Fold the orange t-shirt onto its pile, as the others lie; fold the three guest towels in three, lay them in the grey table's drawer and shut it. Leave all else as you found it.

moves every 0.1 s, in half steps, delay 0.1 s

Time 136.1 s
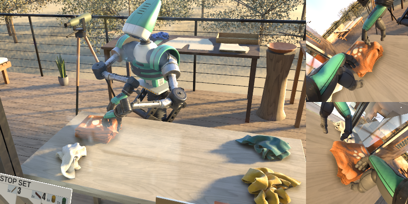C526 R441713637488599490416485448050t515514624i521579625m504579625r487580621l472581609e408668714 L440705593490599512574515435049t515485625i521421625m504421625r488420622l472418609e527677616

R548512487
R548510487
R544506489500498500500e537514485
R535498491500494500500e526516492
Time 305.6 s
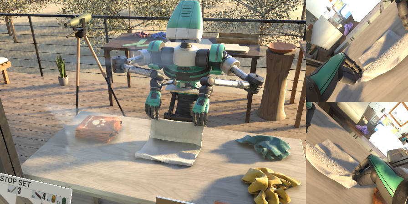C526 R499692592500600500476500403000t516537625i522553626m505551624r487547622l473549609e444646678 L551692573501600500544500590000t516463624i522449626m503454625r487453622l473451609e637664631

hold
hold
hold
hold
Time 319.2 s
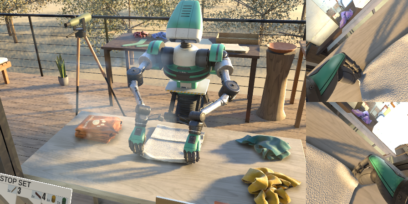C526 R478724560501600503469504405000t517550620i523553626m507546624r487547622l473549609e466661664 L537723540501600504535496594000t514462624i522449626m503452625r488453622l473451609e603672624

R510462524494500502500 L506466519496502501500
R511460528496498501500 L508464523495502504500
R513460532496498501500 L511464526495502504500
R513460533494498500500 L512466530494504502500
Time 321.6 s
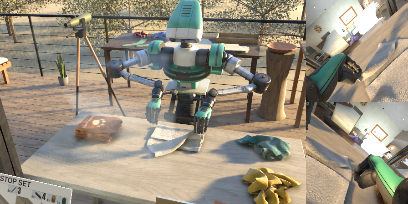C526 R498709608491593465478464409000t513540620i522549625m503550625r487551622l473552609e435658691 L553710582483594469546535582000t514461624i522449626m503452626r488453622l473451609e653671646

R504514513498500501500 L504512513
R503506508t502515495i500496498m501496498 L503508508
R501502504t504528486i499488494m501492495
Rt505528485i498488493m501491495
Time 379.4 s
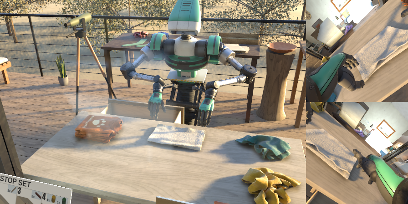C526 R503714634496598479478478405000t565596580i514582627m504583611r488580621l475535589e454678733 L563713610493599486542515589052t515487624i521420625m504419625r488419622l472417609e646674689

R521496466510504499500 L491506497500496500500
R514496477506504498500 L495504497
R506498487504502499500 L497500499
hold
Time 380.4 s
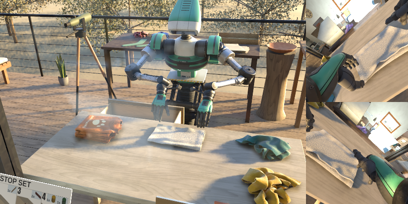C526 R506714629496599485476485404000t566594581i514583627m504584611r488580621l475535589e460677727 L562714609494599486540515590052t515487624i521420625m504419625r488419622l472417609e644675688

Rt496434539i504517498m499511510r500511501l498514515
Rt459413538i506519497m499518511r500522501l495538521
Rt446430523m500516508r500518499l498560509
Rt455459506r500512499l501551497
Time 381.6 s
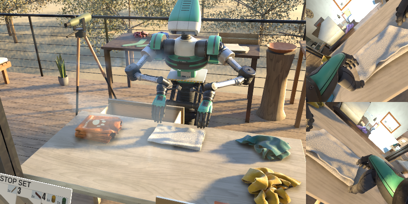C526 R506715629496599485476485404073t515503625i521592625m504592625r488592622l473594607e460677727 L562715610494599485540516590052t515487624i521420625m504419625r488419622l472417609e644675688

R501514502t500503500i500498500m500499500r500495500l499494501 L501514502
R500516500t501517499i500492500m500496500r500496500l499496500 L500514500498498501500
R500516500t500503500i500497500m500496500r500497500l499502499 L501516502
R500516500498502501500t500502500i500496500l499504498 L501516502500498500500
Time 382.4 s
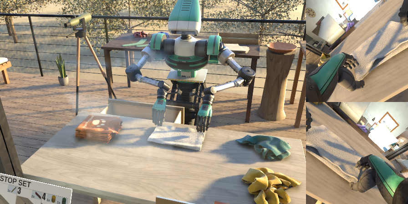C526 R506722629496599484474483405052t515514625i521581626m504581625r488581622l473580611e461679727 L562722610493598484537517591052t515487624i521420625m504419625r488419622l472417609e644677689

R501514502 L501514502500498500500
R500514500 L501514502500498500500
R500512500 L501512502498498501500
R500508500 L500508500
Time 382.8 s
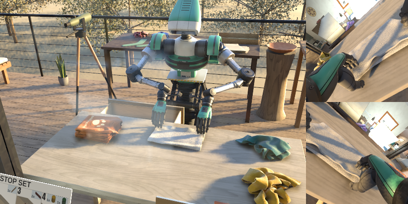C526 R506725629495599484473483405052t515514625i521580626m504581625r488581622l472583609e462680728 L562725610494598484536517592052t515487624i521420625m504419625r488419622l472417609e644678690

R501504502498502501500 L500504500500498500500
R501502502
R500502500500500500500
R500500500
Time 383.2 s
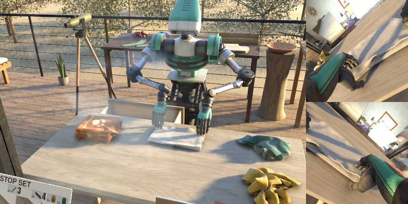C526 R506726629495598483473482405052t515514625i521580626m504581625r488581622l472583609e462681728 L562726610494598483535518592052t515487624i521420625m504419625r488419622l472417609e643679690

hold
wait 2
R500500500 L500502500
R500504500 L500504500
R500506500 L500506500
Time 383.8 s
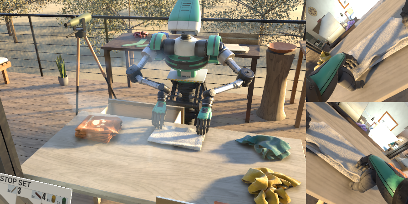C526 R506727629495598483473482405052t515514625i521580626m504581625r488581622l472583609e462681728 L562726610494598483535518592052t515487624i521420625m504419625r488419622l472417609e643679690

R500506500 L500506500
R499506498 L500508500m500500501
R499508498
R501508497
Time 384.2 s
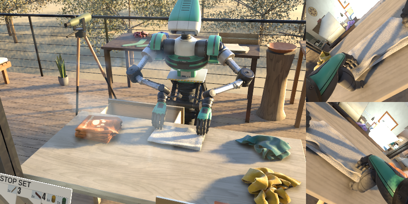C526 R506728629495598483473482405051t515514625i521580626m504580625r488581622l472583609e462682728 L562727610494598483535518592052t515487624i521420625m504420625r488419622l472417609e643679690

R499508498
R499508498t500499500
L499508498
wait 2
Rt500502500i500497500m500497500r500497500l500498500 Lt500497500i500503500m500503499r500503500l500503500
R499508496t500505500i500495500m500495500r500495500l500496500 Lt500495500i500505500m500506500r500505500l500506500
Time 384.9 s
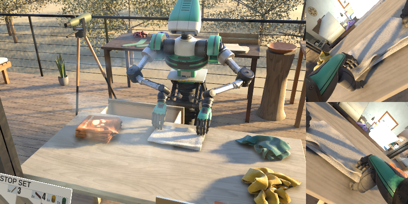C526 R506728628495598483473483405051t515514624i521580626m504580625r488580622l472582609e463682728 L562727610494598483535518592052t515487624i521420625m504420625r488419622l472418609e643679690

Ri500495500m500495500r500495500l500496500 L499508496i500505500m500505500r500505500
R496508495i500494500m500495500r500495500l500496500 Lt500495500i500505500m500505500r500505500l500506500
R496506495t501505500i500494500m500495500r500495500l500495500 L499508496t500496500i500505500m500505500r500505500l500506500
R496506495i500494500m500495500r500494500l500495500 L499508496t500496500i500505500m500505500r500505500l500506500
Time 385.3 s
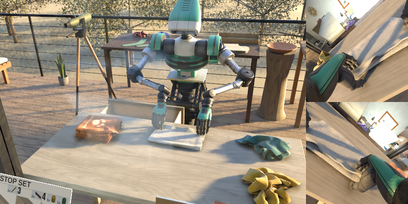C526 R506728628495598483473483405043t514516625i521574626m504575625r488574622l472578609e463682728 L562727609494598483535518592043t515483624i521425625m504425625r488425622l472425609e643680690

Rt500505500i500493500m500495500r500495500l500495500 L499508496t500496500i500505500m500505500r500505500l500505500
R497506497t500505500i500493500m500495500r500494500l500495500 L499508496t500496500i500505500m500506500r500505500l500505500
R499508496t500505500i500493500m500495500r500494500l500495500 L499508496t500496500i500506500r500505500l500505500
R499508496t500505500i500492499m500495500r500494500l500495500 Lt500495500i500506500m500506500r500505500l500505500
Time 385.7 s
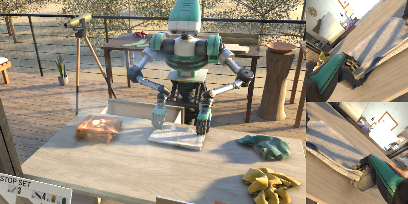C526 R506728627495598483473482405032t515522625i521568626m504569625r488567622l472571609e463682727 L561727608494598483535518592035t515480624i521430626m504430626r488432622l472432609e642680689

R497506497t500505500i500491499m500495500r500494500l500495500 L499508498t500495500i500506500m500506500r500505500l500505500
Rt500506500i500492499m500495500r500494500l500495500 L499508498t500495500i500507499m500506499r500505500l500505500
R497508499t500506500i500493500m500495500r500494500l500494500 L499508498t500495500i500507499m500506499r500505500l500505500
R499508498t500506500i500493499m500495500r500494499l501494500 L499510498t500495500i500507500m500506500r500505500l500505500
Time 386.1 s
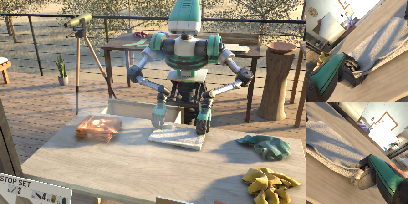C526 R505728626495598482473482405019t515527625i521561626m504563625r488559622l472564609e463682727 L561727608493598483535519592024t515474624i521436626m504435625r488439622l472439609e642680689

R499508498t500506500i500492499m500495500r500494499l501494500 Lt500495500i500506500r500505500l500505500
R499510498t500507499i500491499m500495500r500494500l500494500 L500510500t500494500i500507500m500505500r500506500l500505500
R499510496t500508499i500497499m500494500r500495500l500495500 L499510498t500493500i500509499m500500499r500506500l500505500
Rt500504499m500494500r500494500l500494500 Lt500490497i499508497m500504498r500504500l500501500
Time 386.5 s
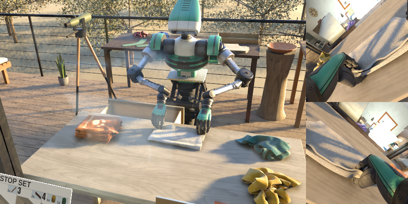C526 R505728626495598482473481406013t515530625i521557627m504560626r488554622l472557609e464682727 L561726607493598482535519592020t515473625i521439627m504437626r488444622l472444609e641680689

R497510499t500505499i500497499m500499500 L501510497t502473491i499517494m501509497r500503499l500501500
R497510499t501519494i499487496m500495497r500497499 L501510496t504461483i498523490m501513496
Rt503534486i498480492m500492495 Lt505462481i498523490m501513496
R498508501t505543478i498475488m501489494 Lm500510496r500502500l500501500
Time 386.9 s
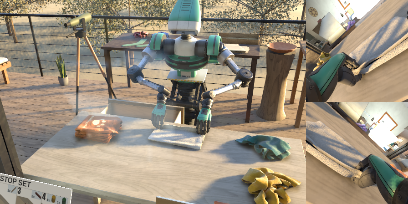C526 R505728625495598482473482405009t516532625i521554626m504558625r487550622l472552609e464682727 L561727606494598483535519592006t516465624i524445625m504444624r488446622l472446609e641680689

Lt504463480i495521490m500510496r500504500l500502500
R496510501 Li495523490
Rl500499500 Lt505462480i497523489m501511496r500504499l500502500
Ri499475488m500489495r500498500 Li498524489r500504499l500502500
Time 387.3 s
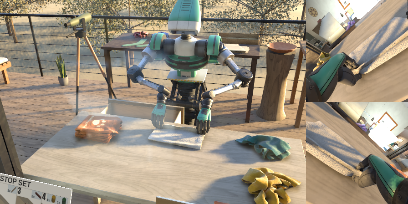C526 R505728625495598482473482405005t516536624i520554626m505557624r487550622l472552609e464682727 L561727607493598483535519592005t515465624i522445626m504445624r487448623l472448609e641680689

Lt506461480i497524489m501511496r500504499l500502500
Lm500511495r501504499l500502500
Rt504539479l500499500 Li497525488r501504499
Lt505460479m500512495r501504499l500501500
L500510500
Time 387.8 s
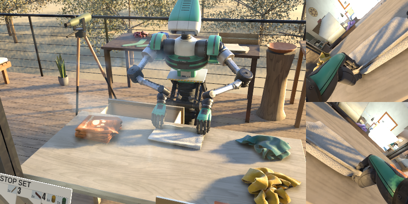C526 R505728625495598482473482405005t516536624i521554626m505557625r487550622l472550609e464682727 L561726607493598483535519592004t515465624i522446626m503446625r487449623l472450609e641680689

R497506497 L499506498i497525488
R496502495 L499502496t506459478
R495496491504500499500 L498496492i497525488
R494490487 L498488488504502499500
R493482485 L497480484t506458478
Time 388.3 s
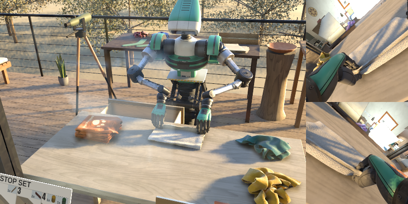C526 R505727624496599484473483405004t516536624i521554626m505557625r487550622l472550609e465681726 L560725606494598483535518592004t515465624i521447626m503446625r487450623l472451609e640679688

R495474485502500499500r501498499 L495474485503500497500i497525488m502511495
R493468483504500501500i498474488 L495468485503500497500
R493464483504500501500 L495466485i497526488m501512494
R495460483504498499500m500488495 L495460483504502499500t506457478
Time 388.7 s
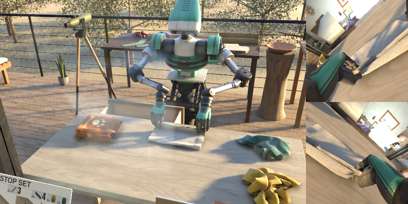C526 R503721621496599486473485405004t516536624i521554626m505557625r487550622l472550609e466677723 L559720602495599486536515592004t515465625i522447626m505446625r487450623l472451609e637677685

R495458485506498498500 L495458485i497526487
R496452487506500498500r500497499l500499500 L496452487504502499500t506456477
R497448490506500498500t504540479 L498448492506502498500i497526487m503512494
R496438495506498498500i498474488e500466485 L499438496507502496500
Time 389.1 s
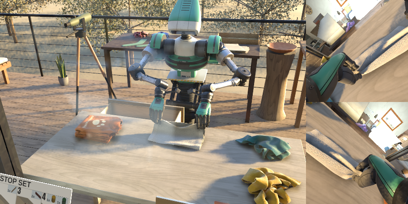C526 R503712617497599490474489404004t516536624i521554626m504556625r487549622l472549609e467672720 L558710599496599489537512592003t514465625i521447626m502447625r487450623l472451609e634673682

R496430499508498498500e500460485 L497430499507502496500
R495424504508500498500i498474487m501488495e502460487 L494424502508502498500
R495424504508500499500t505541478i498474487e505462488 L493424504508502498500
R494434506510498499500i498474487e505464488 L493432504509504495500
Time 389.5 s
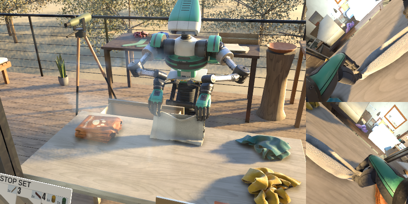C526 R502697617499600495474495403004t516535624i521553626m504556625r487549622l472549609e468664717 L557696600498600495539506592003t515466625i522448626m504447625r487450623l472451609e630666679

R494444506510498497500 L494444506509504495500
R490460509508498498500 L490462509
R490478514 L490480514504500499500
R486488523 L486488523
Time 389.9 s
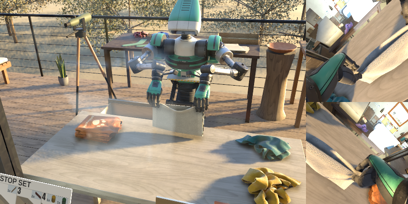C526 R500686619500600501476501403004t517535625i521553626m505555625r487549622l472549609e467660716 L556685601500600500541500591003t515466625i522448626m504447625r487450623l472451609e627663677

R483490533 L481490533
R476492543 L479492545
R474492550 L475492552e509498501
R470492558 L473492559
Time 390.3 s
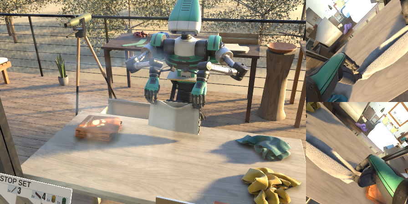C526 R496684627500600500476500403004t517535625i521553626m505555625r487549622l472549609e459662722 L552684609500600500540500591003t515466625i522448626m504447625r487450623l472451609e628663677

R470494564502500499500 L470492562
R467492567 L467494567
R464494570 L466496570
R461496569e451500558 L464496570
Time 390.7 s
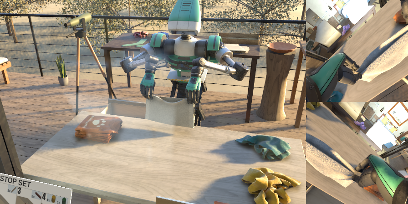C526 R489683640500600501476500403004t517535625i521553626m505555625r487549622l472549609e449664732 L545682623500600500540500591003t515466625i522448626m504447625r487450623l472451609e628664677

R463498569 L463496569
R462496565 L462496565
R461498563 L461498561
R459498555 L461498555
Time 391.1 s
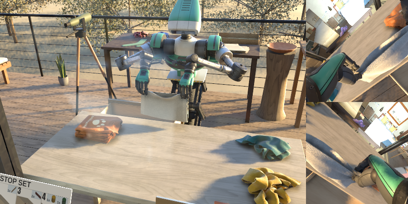C526 R482683653500600500476500403004t517535625i521553626m505555625r487549622l472549609e441664742 L538682636500600500540500591003t515466625i522448626m504447625r487450623l472451609e626664677

R461500550504500499500 L461500550502502499500
R460500546506500498500 L463502548503502497500
R460502544506500498500 L462504546505500496500
R457506543506500498500 L460506544506500498500e460496494
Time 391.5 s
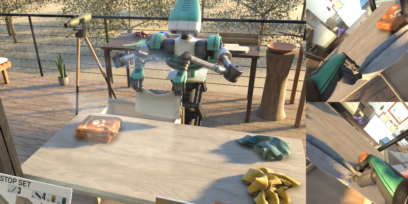C526 R473682665501600503476503403004t517535625i521553626m505555625r487549622l472549609e434663757 L529682648501600502541498591003t515466625i522448626m504447625r487450623l472451609e616665675

R457510543506500498500 L457508543506500498500
R458510541506500498500 L458510541506500498500
R460510538 L460510538504500499500
R461510536504500501500 L463510535504500499500
